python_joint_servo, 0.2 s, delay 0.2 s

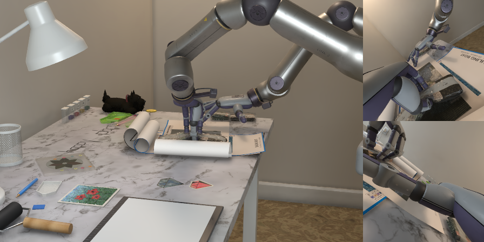R joints -28 74 84 -2 -27 -18, 639 166 728, 31 28 -91, 69 59 42, 98, tips 134 1 35, 28 115 137, 5 116 138, -21 151 116. L joints 24 45 77 33 50 -101, 541 364 776, 2 -12 -99, -59 80 -11, 26, tips 16 -27 137, 24 -69 138, 5 -70 138, -13 -64 134. Camera -645 1591 1284, 69 -68 -26, -70 -71 0
right.servo_j([-0.491, 1.294, 1.457, -0.043, -0.479, -0.311])
right.gripper.move(0.098)
right.move_thumb(0.134, 0.001, 0.035)
right.move_index(0.028, 0.115, 0.137)
right.move_middle(0.005, 0.116, 0.138)
right.move_ring(-0.021, 0.151, 0.116)
left.servo_j([0.424, 0.779, 1.336, 0.576, 0.870, -1.759])
left.gripper.move(0.026)
left.move_thumb(0.016, -0.027, 0.137)
left.move_index(0.024, -0.069, 0.138)
left.move_middle(0.005, -0.070, 0.138)
left.move_ring(-0.013, -0.064, 0.134)

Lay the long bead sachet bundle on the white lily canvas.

right.servo_j([-0.489, 1.298, 1.455, -0.044, -0.479, -0.312])
left.servo_j([0.425, 0.784, 1.336, 0.577, 0.865, -1.762])
left.gripper.move(0.011)
left.move_thumb(0.016, -0.032, 0.136)
left.move_index(0.024, -0.067, 0.137)
left.move_ring(-0.013, -0.063, 0.134)
